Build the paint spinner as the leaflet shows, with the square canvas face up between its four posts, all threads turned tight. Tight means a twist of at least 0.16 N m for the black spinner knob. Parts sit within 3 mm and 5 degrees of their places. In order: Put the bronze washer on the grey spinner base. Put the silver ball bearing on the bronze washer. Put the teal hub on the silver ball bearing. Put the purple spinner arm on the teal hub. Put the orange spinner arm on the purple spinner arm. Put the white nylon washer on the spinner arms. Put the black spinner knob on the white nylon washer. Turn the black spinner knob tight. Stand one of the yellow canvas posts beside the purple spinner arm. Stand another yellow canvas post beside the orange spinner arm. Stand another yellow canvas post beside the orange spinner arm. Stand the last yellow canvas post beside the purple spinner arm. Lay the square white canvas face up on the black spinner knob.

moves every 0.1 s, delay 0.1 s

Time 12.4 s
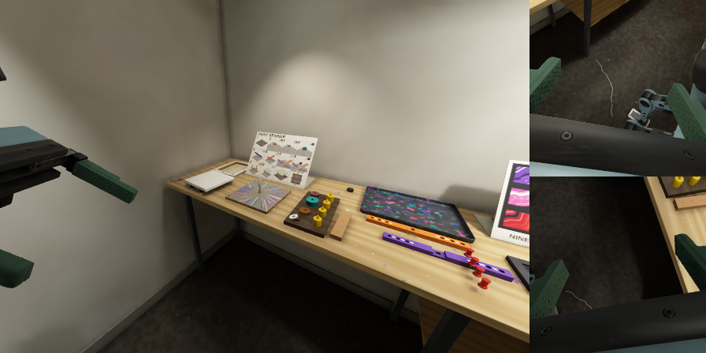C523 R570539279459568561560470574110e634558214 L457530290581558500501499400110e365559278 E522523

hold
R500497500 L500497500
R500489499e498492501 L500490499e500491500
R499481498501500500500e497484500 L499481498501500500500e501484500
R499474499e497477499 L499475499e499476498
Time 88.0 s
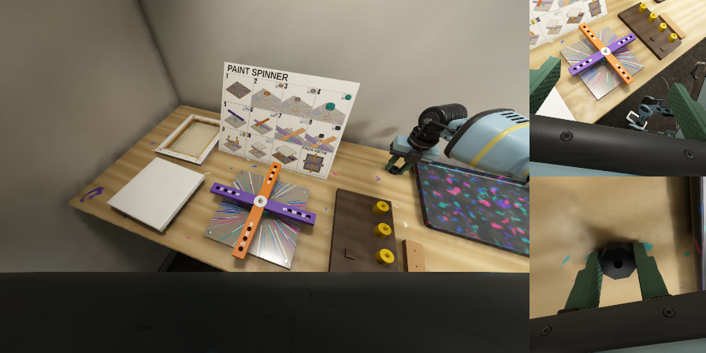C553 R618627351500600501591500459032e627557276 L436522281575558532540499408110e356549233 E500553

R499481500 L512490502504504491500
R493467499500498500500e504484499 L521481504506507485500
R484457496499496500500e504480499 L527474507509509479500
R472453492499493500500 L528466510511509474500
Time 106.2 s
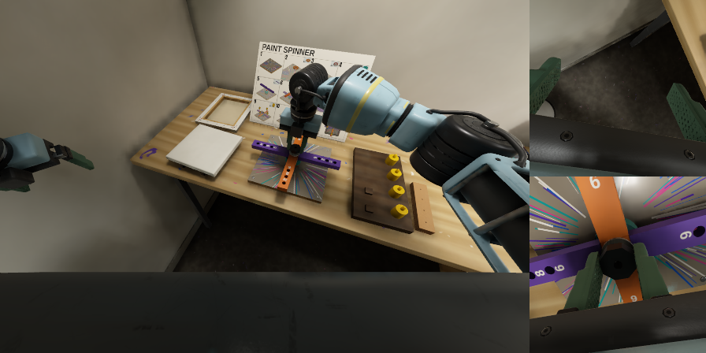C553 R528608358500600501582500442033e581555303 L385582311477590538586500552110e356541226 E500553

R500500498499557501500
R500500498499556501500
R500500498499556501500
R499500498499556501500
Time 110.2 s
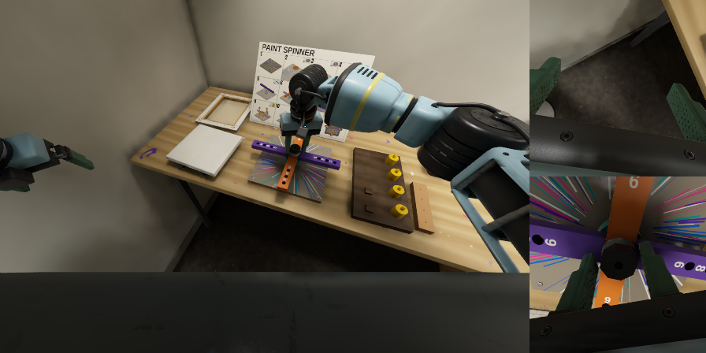C553 R528608357500600500404500472044e582550303 L385582311477590538586500552110e355541226 E500553

R500500500500490500500
hold
R499500500500506500500
R499500500500526500500
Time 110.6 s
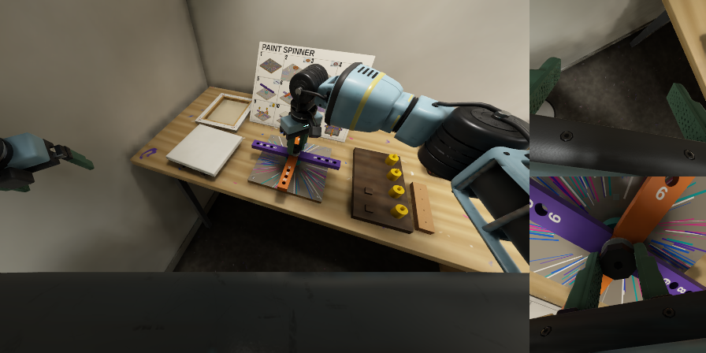C553 R528608357500600500410500456033e582550303 L385582311477590538586500552110e355541226 E500553

R499500500500546500500
R499500500499555500500
R499500500499556501500
R499500500500556501500
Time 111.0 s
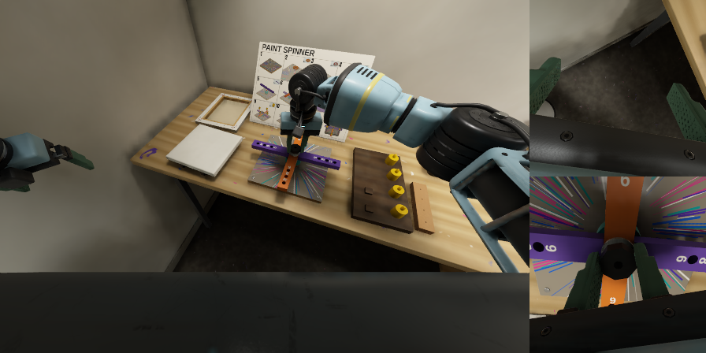C553 R528608358500600500403500523033e582551303 L385582311477590538586500552110e355541226 E500553

R499500501500556500500
R500500501500556501500
R500500501500557501500
R500500501500557500500
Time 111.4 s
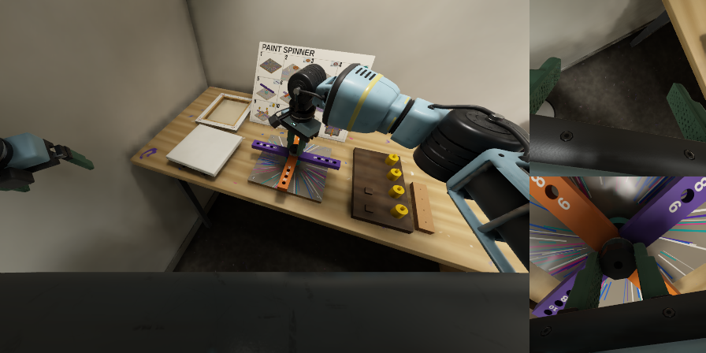C553 R527608358500600500444500583033e581552303 L385582311477590538586500552110e355541226 E500553

R500500501500556500500
R501500501500556501500
R501500500500556501500
R501500500499556500500e501499499
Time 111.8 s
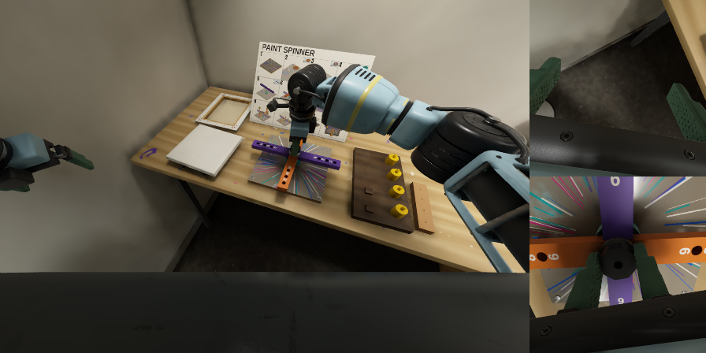C553 R528608358500600500537500593033e581553303 L385582311477590538586500552110e356541226 E500553

R501500500499557500500
R501500500499557500500
R502500499499556500500
R501500499499556501500
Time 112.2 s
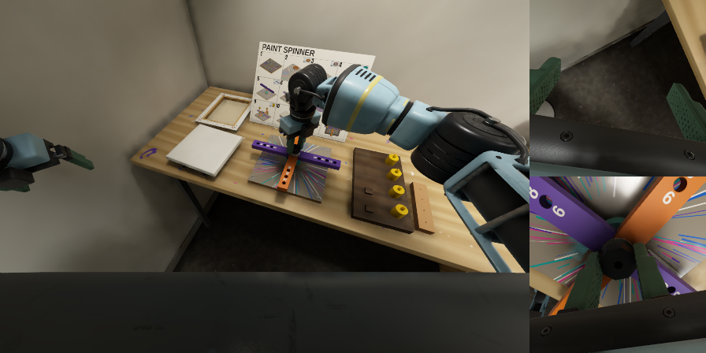C553 R528608358500600500594500533033e581553303 L385582311477590538586500552110e356541226 E500553

R501500499499556501500
R501500498499556501500
R501500498499556501500
R501500498499556501500
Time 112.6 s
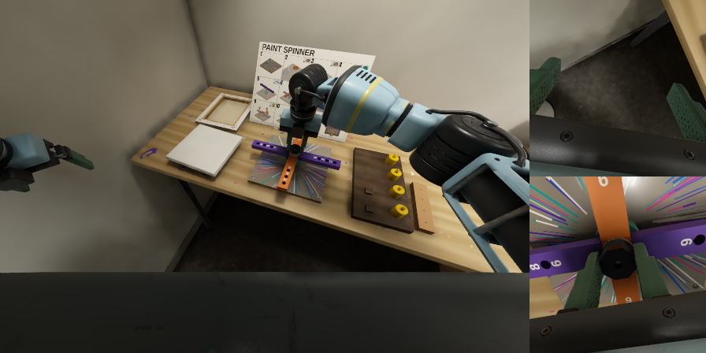C553 R528608358500600500587500451033e581555303 L385582311477590538586500552110e356541226 E500553

R500500498499557501500
R500500498499557501500
R500500498500556501500
R500500498500556501500
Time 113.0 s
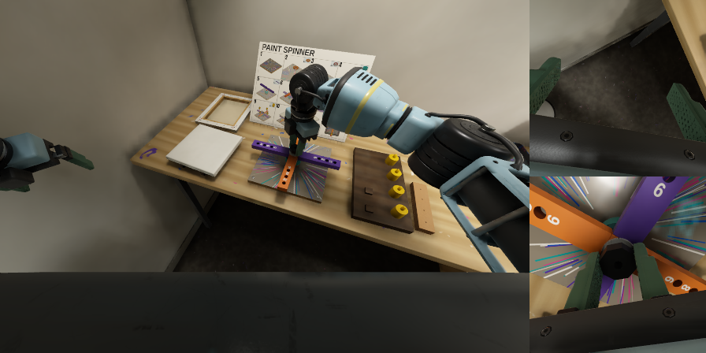C553 R528608358500600500520500402033e581556302 L385582311477590538586500552110e355541226 E500553

R499500498499551501500
R499500499499530501500
hold
R500499499500501500500
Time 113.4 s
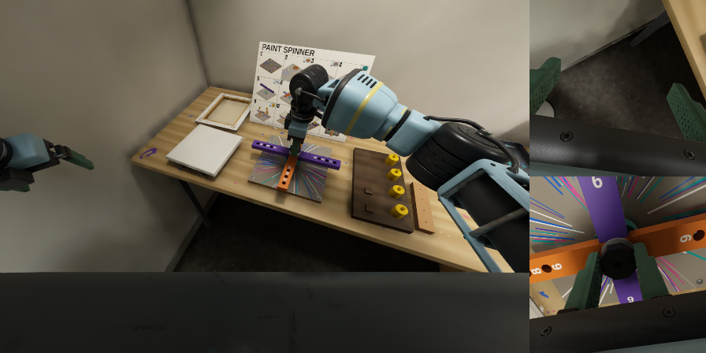C553 R528608358500600500462500407033e581558302 L385582311477590538586500552110e355541226 E500553

hold
hold
R499499499500500500511
hold
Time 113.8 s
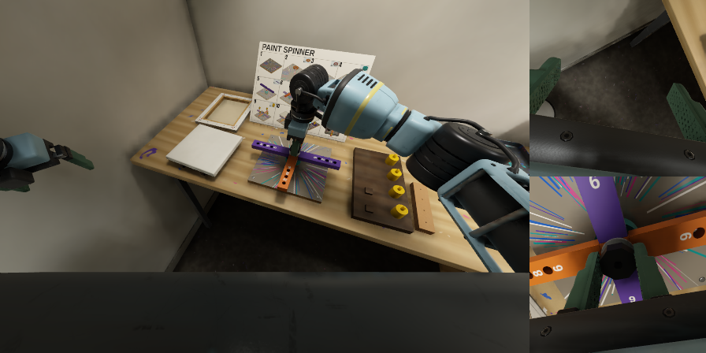C553 R528608358500600501462501408033e581558302 L385582311477590538586500552110e355541226 E500553

hold
hold
R501500501500494500500
R501500501500474500500
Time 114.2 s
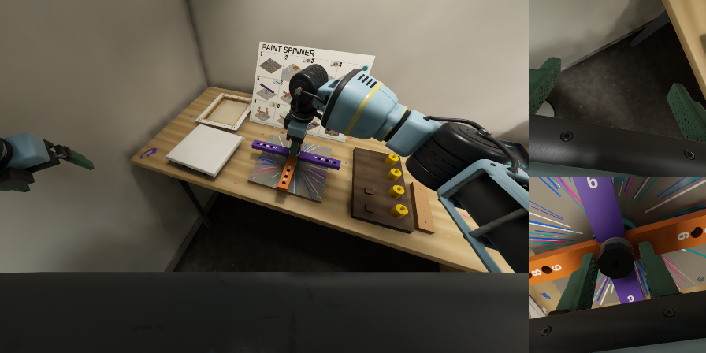C553 R528608358500600500463500407044e581558302 L385582311477590538586500552110e355541226 E500553

R500500501500454500500
R500500501500446500500
R500501500500444500500
R500501500501444500500
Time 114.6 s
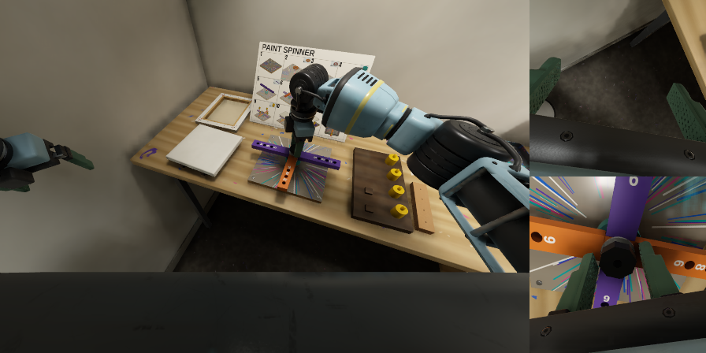C553 R528608358500600500530500404044e581556303 L385582311477590538586500552110e355541226 E500553

R500500501501444500500
R500500501500443499500
R499500501500444499500
R499500500501444500500
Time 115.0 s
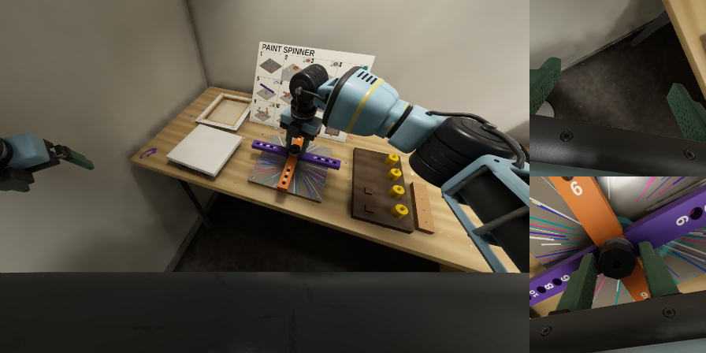C553 R528608358500600500592500460044e581554303 L385582311477590538586500552110e355541226 E500553

R499500500501444500500
R500500500500444500500
R499500500500444500500
R499500500500444500500
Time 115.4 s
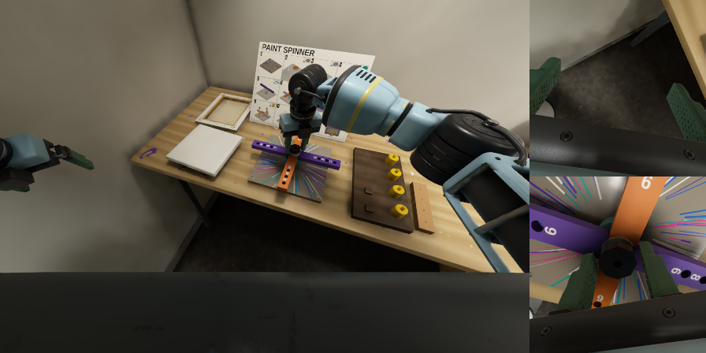C553 R528608358500600500590500543044e581553303 L385582311477590538586500552110e355541226 E500553

R499499500500444500500
R500499499501444500500
R500500499501443500500
R500501499500444500500
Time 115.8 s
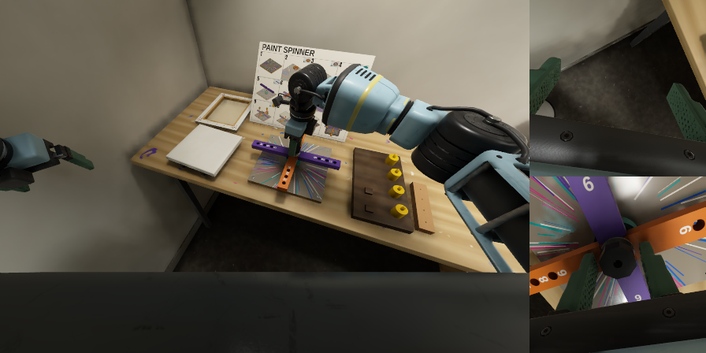C553 R528608358500600501527500596044e581552303 L385582311477590538586500552110e355541226 E500553

R500500499500444500500
R500500499500444500500
R500500500500444500500
R500500500501444500500
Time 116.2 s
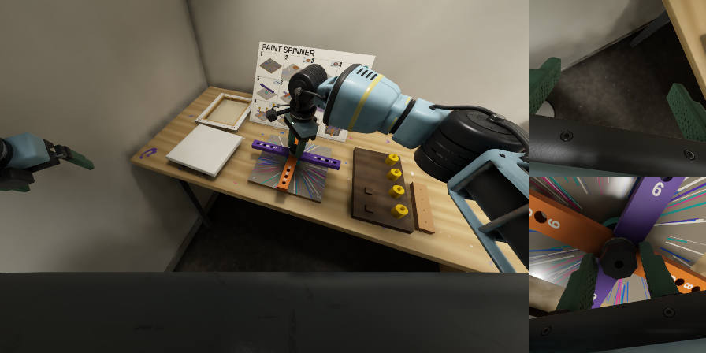C553 R528608358500600500445500584044e581552303 L385582311477590538586500552110e355541226 E500553

R501500500501444500500
R501500499500444499500
R501500499500444499500
R500500500500444500500
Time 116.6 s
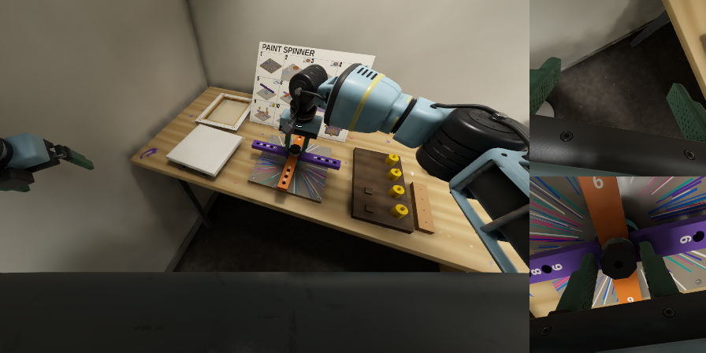C553 R528608357500600500403500524044e582551303 L385582311477590538586500552110e355541226 E500553

R501500500500449500484
R500500500501469500500
hold
R499500500500499500500
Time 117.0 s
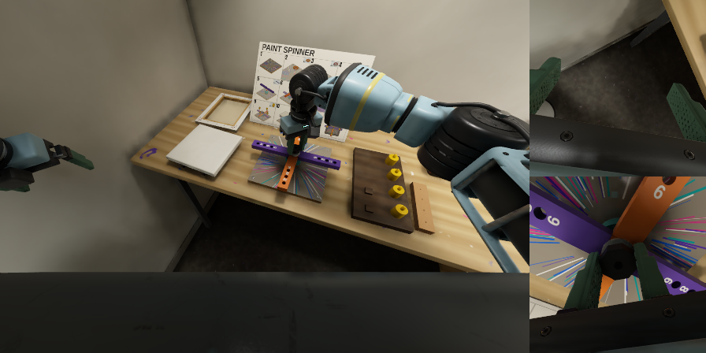C553 R528608357500600500410500456033e582550303 L385582311477590538586500552110e355541226 E500553

R499500500500506500500
R499500500500526500500
R499500500500546500500
R499500500500555501500
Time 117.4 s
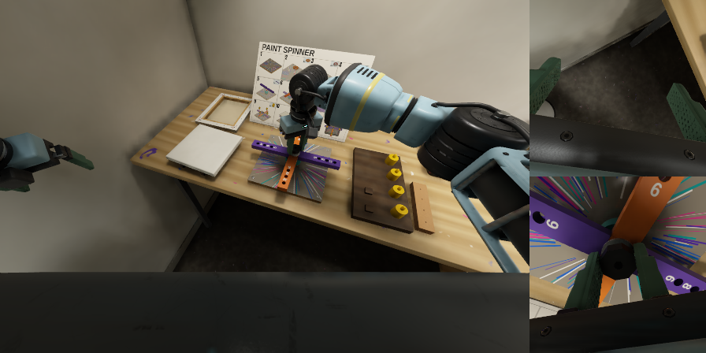C553 R528608357500600500402500481033e582551303 L385582311477590538586500552110e355541226 E500553

R499500501500556501500
R499500501499556501500
R499500501499556501500
R500500501500557501500
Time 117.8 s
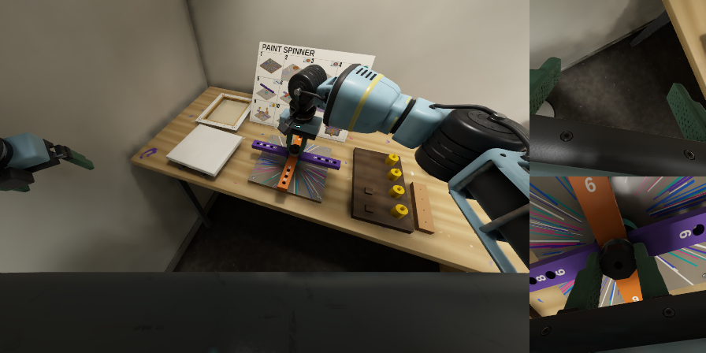C553 R528608358500600500415500553033e582551303 L385582311477590538586500552110e355541226 E500553

R500500501500557500500
R501500501500556500500
R501500501500556501500e501499500
R501500501500556501500
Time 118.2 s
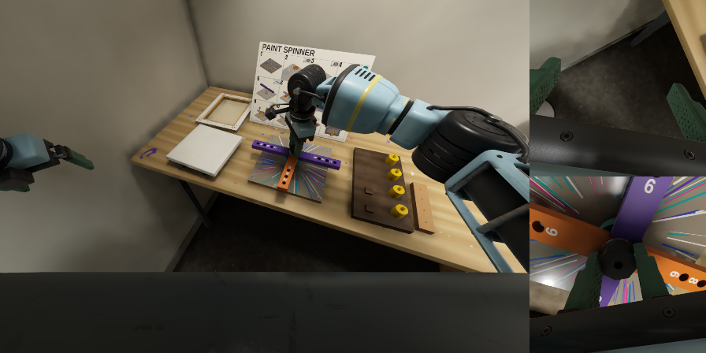C553 R527608358500600500484500599033e581552303 L385582311477590538586500552110e356541226 E500553

R501500500500557500500
R502500500499557500500
R502500500499556500500
R502500499499556500500
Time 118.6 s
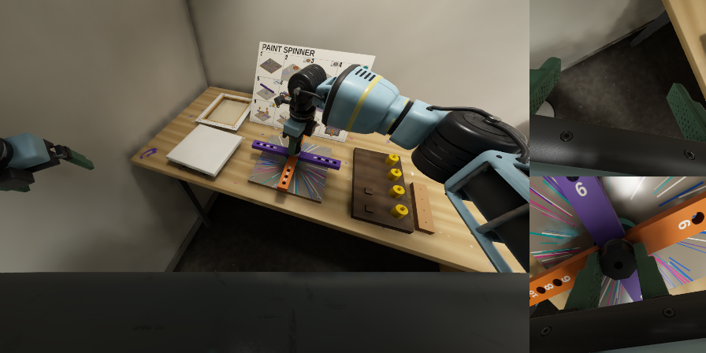C553 R528608358500600500572500569033e581553303 L385582311477590538586500552110e356541226 E500553

R502500499499556500500
R502500499499556501500
R501500498499556501500
R501500498499556501500
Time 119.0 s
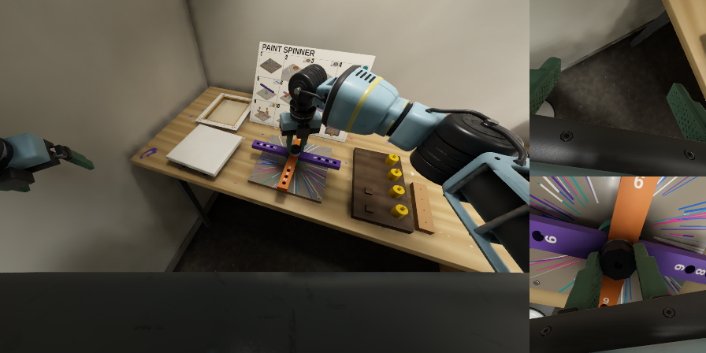C553 R528608359500600501600500491033e581554303 L385582311478590538586500552110e356541226 E500553

R501500498499556501500
R501500498499556501500
R500500498499556501500
R500500498499557501500
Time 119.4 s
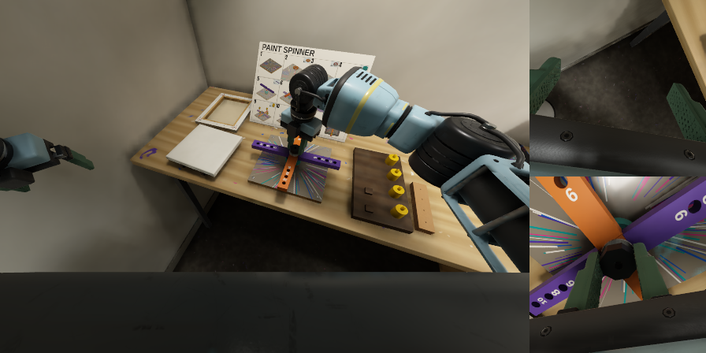C553 R528608358500600501559500419033e581556303 L385582311477590538586500552110e356541226 E500553

R499500498499556501500
R499500498499556501500
R499500498499551501500
R499500499500530501500
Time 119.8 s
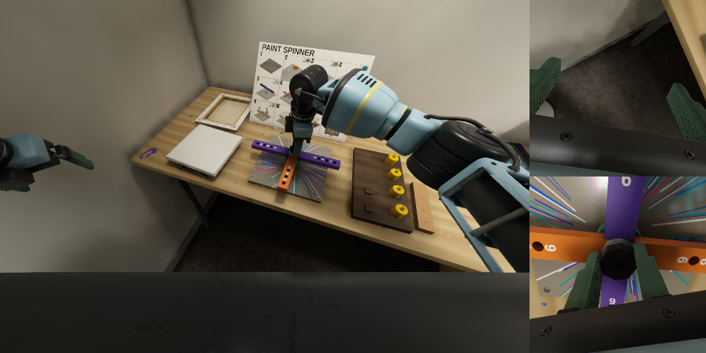C553 R528608358500600500478500402033e581558302 L385582311477590538586500552110e355541226 E500553

R499500499500510500500
hold
hold
R499500499500499501511
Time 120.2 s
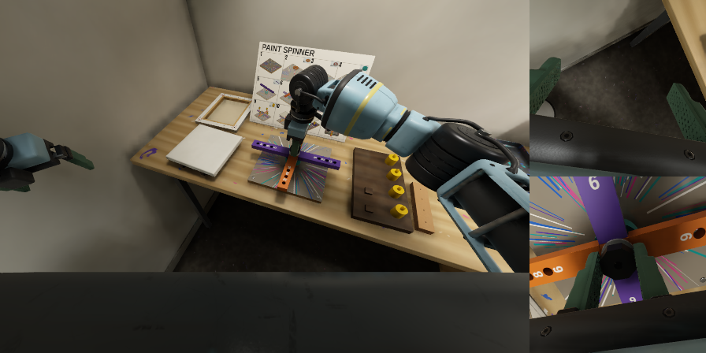C553 R528608358500600501461501408033e581558302 L385582311477590538586500552110e355541226 E500553

hold
R500500500500500500500
hold
R500500501500494500500
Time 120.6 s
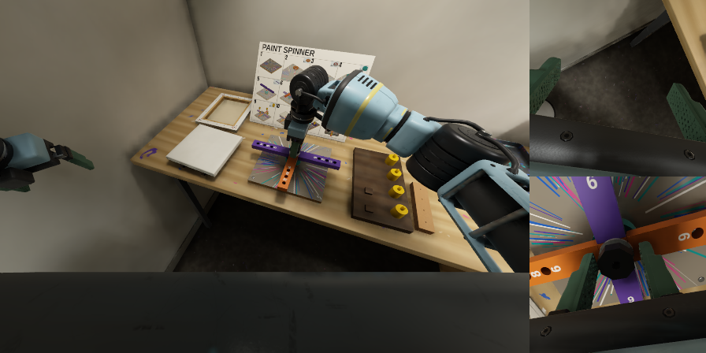C553 R528608358500600500461500408044e581558302 L385582311477590538586500552110e355541226 E500553

R500499501500474500500
R500499500500454500500
R500500500500445499500
R501501501501444499500
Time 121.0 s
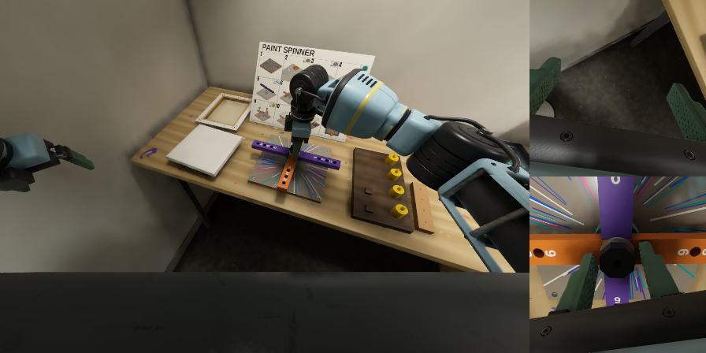C553 R528608358500600500509500400044e581557303 L385582311477590538586500552110e355541226 E500553

R500500501501444500500
R500500501500444500500
R500500501500444500500
R499500501500444500500
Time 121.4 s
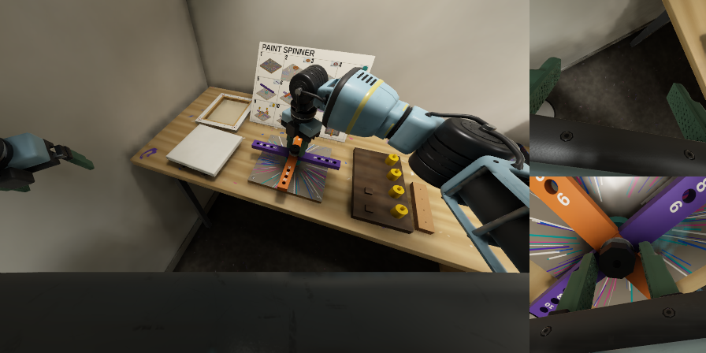C553 R528608358500600500574500433044e581555303 L385582311477590538586500552110e355541226 E500553

R499500500501444500500
R499500500501444500500
R500500500500444500500
R499500500500444500500
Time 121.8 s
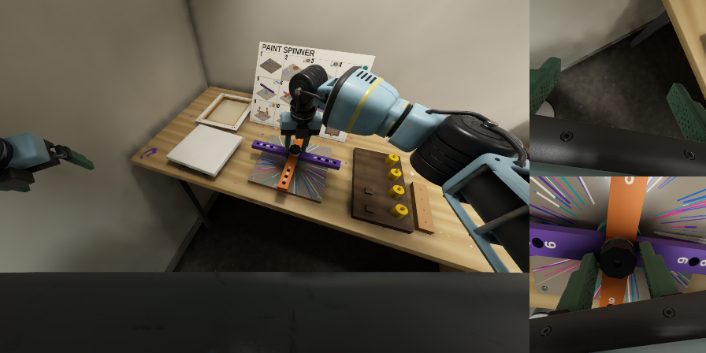C553 R528608358500600500597500522044e581554303 L385582311477590538586500552110e355541226 E500553

R499500500501444500500
R499500499501444500500
R500500499501443500500
R500500500500443500500
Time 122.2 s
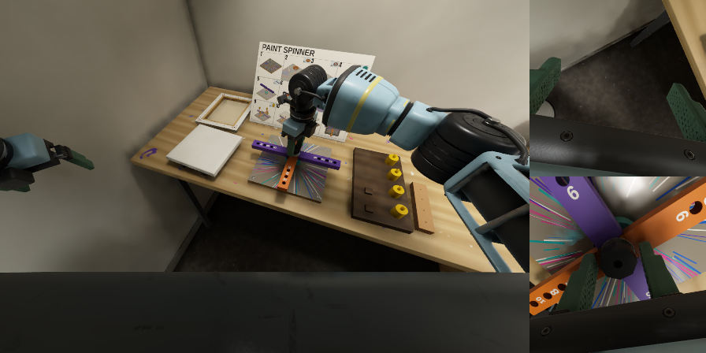C553 R528608358500600500547500588044e581553303 L385582311477590538586500552110e355541226 E500553

R500500500500444499500
R500500499501444499500
R500500498500444500500
R500500499500444500500
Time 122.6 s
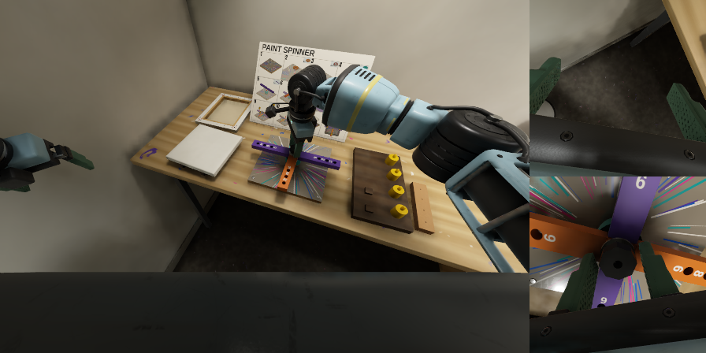C553 R528608358500600500464500593044e582552303 L385582311477590538586500552110e356541226 E500553

R500500500500444500500
R501500500500444500500
R501500500501444500500
R501500500501444500500
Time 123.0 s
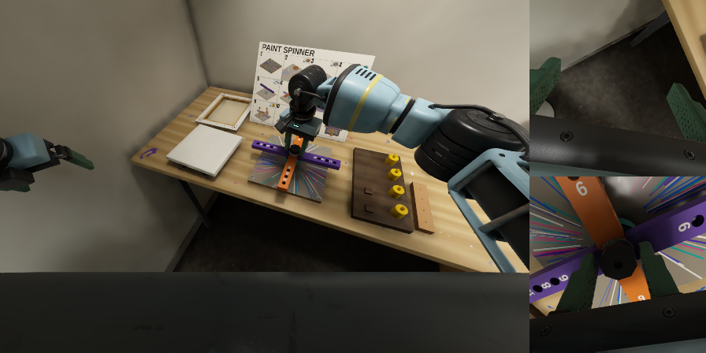C553 R528608358500600500410500544044e582551303 L385582311477590538586500552110e355541226 E500553

R501500500500444500500
R500500500500449499484
R500500500500470500500
R500499499500490500500
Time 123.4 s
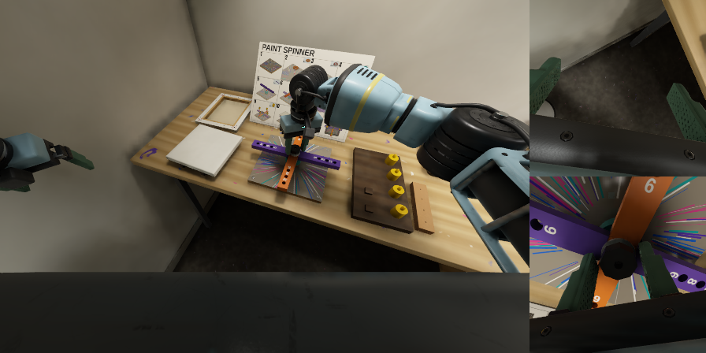C553 R528608358500600500407500464037e582551303 L385582311477590538586500552110e355541226 E500553

hold
R500500499500506500500
R499500499500526500500
R499500499499544500500
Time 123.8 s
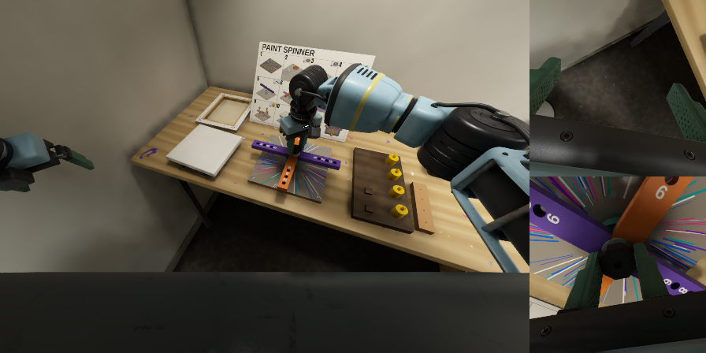C553 R528608358500600500407500464033e582551303 L385582311477590538586500552110e355541226 E500553

R499500500499553500500
R499500500500555500500
R499500500500554501500
R499500500500554501500
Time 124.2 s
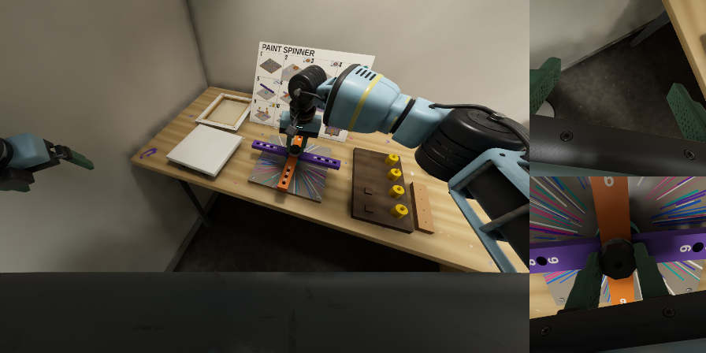C553 R528608358500600500409500541033e582552303 L385582311477590538586500552110e355541226 E500553

R499500500500554501500
R500500500499554501500
R500500501500554501500
R500500501500554501500
